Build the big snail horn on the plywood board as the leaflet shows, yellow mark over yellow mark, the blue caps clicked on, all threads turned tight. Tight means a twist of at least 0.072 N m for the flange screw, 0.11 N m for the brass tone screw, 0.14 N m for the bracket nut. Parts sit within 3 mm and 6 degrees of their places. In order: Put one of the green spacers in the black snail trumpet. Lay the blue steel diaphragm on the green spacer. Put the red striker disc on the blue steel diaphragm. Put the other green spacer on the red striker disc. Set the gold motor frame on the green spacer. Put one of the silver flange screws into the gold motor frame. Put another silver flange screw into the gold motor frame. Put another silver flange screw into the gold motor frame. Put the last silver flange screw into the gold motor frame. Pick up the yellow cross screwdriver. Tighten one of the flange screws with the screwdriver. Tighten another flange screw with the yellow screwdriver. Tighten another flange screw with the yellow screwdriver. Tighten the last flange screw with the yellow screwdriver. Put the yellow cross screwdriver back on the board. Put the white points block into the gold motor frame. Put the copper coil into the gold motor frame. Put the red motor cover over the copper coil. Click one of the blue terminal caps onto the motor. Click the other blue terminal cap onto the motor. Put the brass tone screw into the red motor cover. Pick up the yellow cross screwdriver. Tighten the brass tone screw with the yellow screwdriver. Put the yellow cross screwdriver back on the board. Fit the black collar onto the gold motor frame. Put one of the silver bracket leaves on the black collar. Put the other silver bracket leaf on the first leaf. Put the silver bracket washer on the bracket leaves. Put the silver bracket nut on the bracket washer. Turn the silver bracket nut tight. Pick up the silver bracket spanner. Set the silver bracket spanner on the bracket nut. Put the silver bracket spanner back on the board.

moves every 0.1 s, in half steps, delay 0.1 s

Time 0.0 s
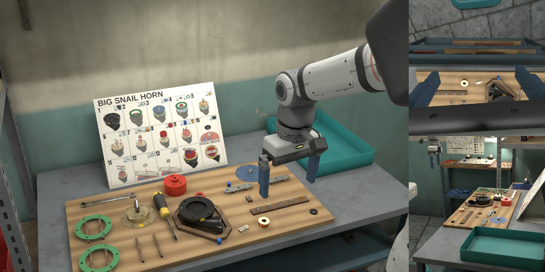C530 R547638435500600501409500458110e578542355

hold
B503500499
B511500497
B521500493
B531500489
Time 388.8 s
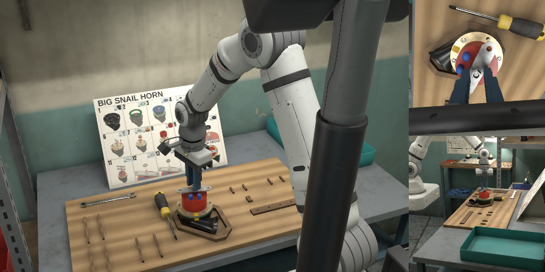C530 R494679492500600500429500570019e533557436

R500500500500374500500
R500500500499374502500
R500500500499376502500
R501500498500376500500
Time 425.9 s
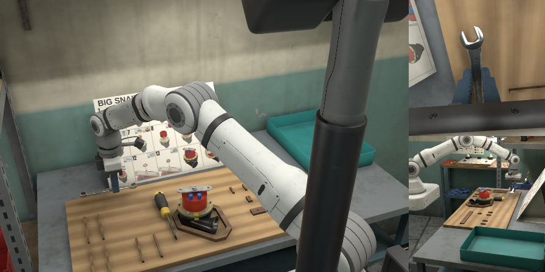C530 R435695514500600501526501403014e496600456

R578458494502574501500
R585470494502582501500
R587470495500582500500
R587470495500582500500
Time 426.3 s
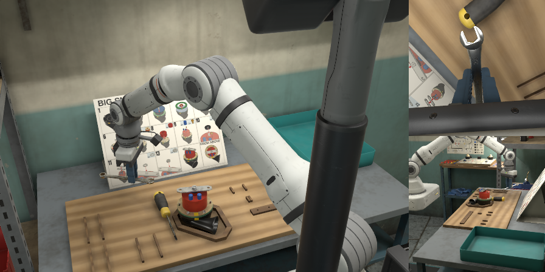C530 R450687513499600502475502403014e505585453

R588470493502582501500
R588472493502584501500
R587472495502582501500
R587470495502582501500
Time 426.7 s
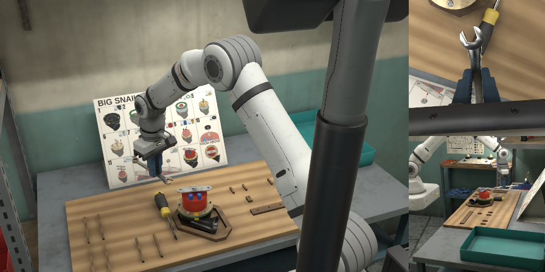C530 R468681512499600504426502433014e516573450

R585470494502582501500
R586470492502584501500
R584474496502582501500
R580480495500580500500
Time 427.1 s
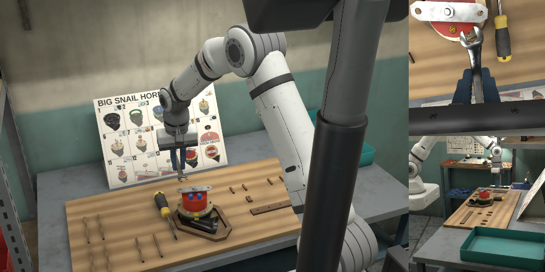C530 R485675511500600505401501485014e527564445

R570492496500572500500
R547518498500546500500
R524540499500520500500
R507534500
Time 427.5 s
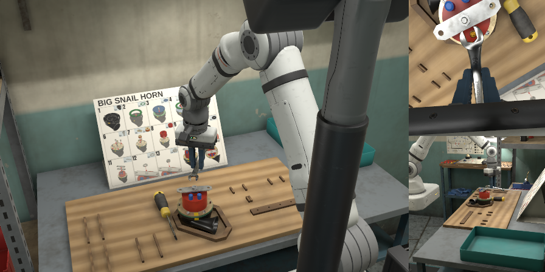C530 R498676510501600505403500526014e533560443

hold
hold
R501498498
hold
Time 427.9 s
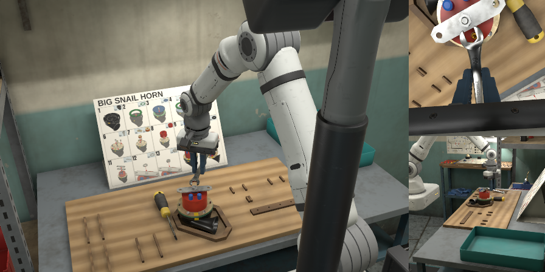C530 R498679510501600505404500526014e533562445

R501500496
R499500487
R499500480
R499498480
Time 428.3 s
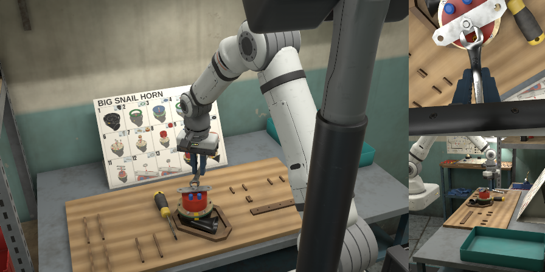C530 R498679509501600505403500526014e533561445

R500498486
hold
hold
hold
R503502499500504500500
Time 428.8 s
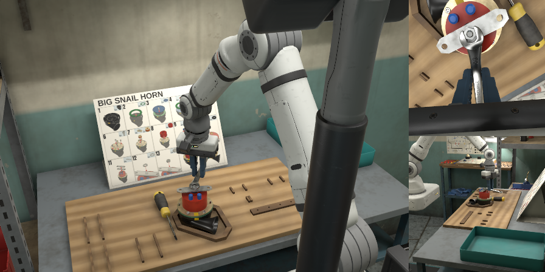C530 R498679507502600505403500526014e533560443

R504504498500508500500
R507504497500516500500
R511502498500522500500
R515500495502530501500
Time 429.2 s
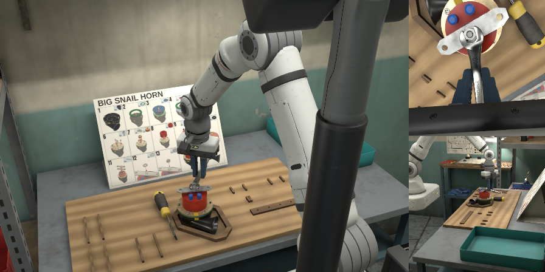C530 R499680506502600505405500531014e533560443

R519498493503536499500
R520500492501538498500
R517500489500538500500
R513500487500538500500
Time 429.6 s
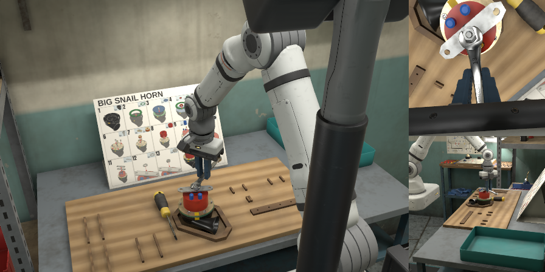C530 R502680505503600505414500551014e535559442

R512500486500536500500
R507500490498526499500
hold
R501502496
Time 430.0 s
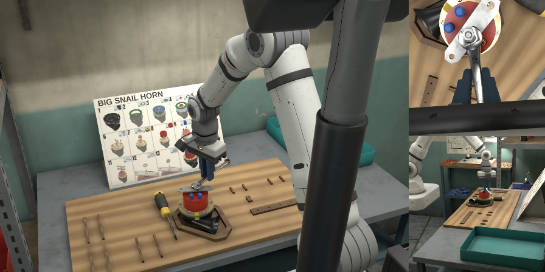C530 R504680504504600505426499568014e536558441

hold
hold
R497502498499492502500
R494502498499482502500
R493500500500476500500
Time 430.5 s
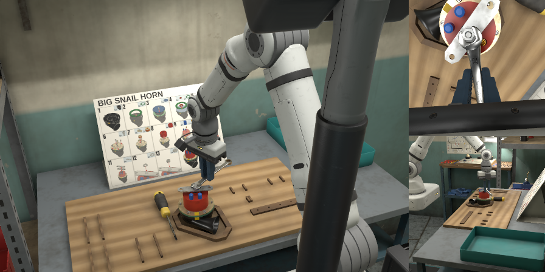C530 R504680504504600504426500567014e536558441

R492500502500474500500
R490498501500472500500
R491498499500474500500
R497496498500488500500
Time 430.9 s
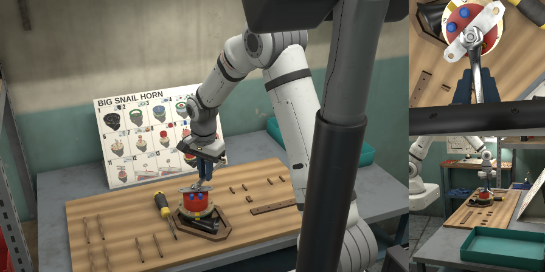C530 R503680504503600505416500554014e535559442

R501494498500502500500
R504490498500506500500
R503486499
R500484500
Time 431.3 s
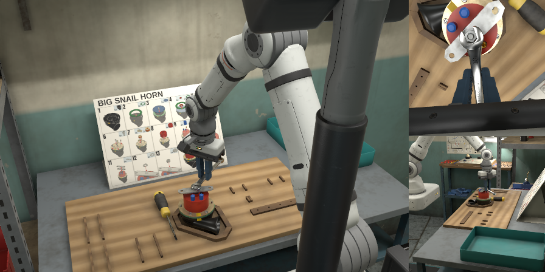C530 R502679504503600505414500551014e535558441

R500482500
hold
hold
hold
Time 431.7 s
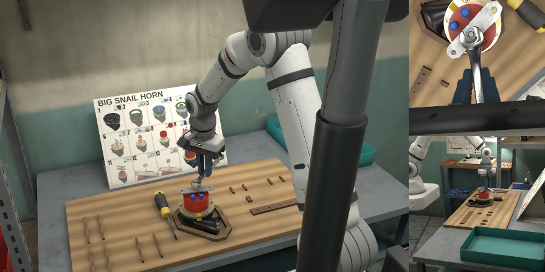C530 R502676504503600505414500551014e536557439

R500474500
R498448499500498500500
R483438501500482500500
R463454505498462499500
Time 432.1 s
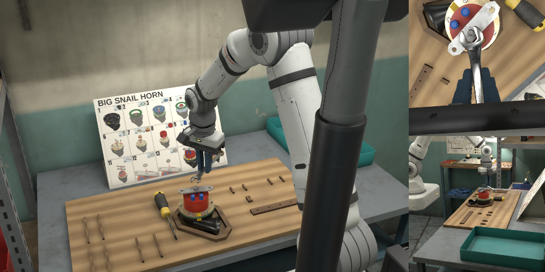C530 R502671504503600505414500550014e537556437

R440482511498442499500
R429510513498430499500
R421524510498422499500
R420526512498420499500
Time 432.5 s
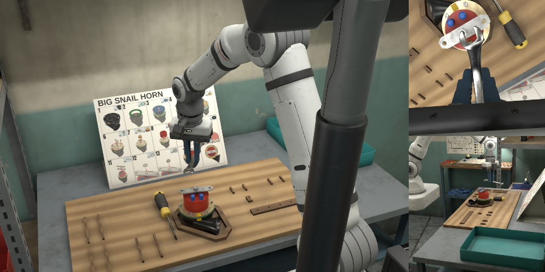C530 R492667505502600505401501517014e534557438

R420526512498422499500
R422526513497422501500
R423526512497422501500
R423524512499422502500
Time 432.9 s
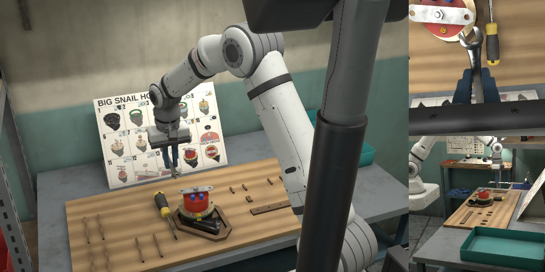C530 R476672508501600504407502462014e524564443

R421524510500422500500
R421524510500420500500
R421528510498420499500
R422526513498422499500
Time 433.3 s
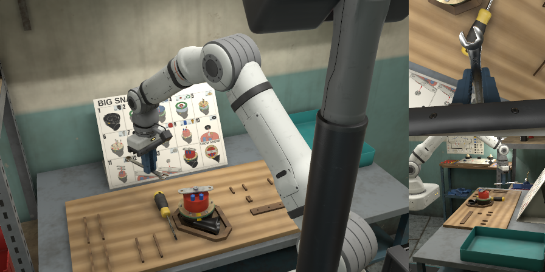C530 R460677510500600503441502419014e514573448

R422526513498422499500
R423524512499422502500
R424526510499422502500
R430532509500424500500
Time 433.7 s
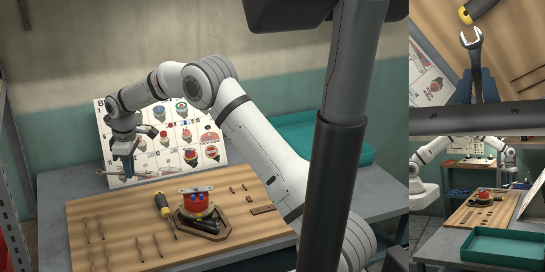C530 R444683513500600501492501400014e504585452

R445558507500444500500
R463582505500466500500
R483586503500486500500
R494572501
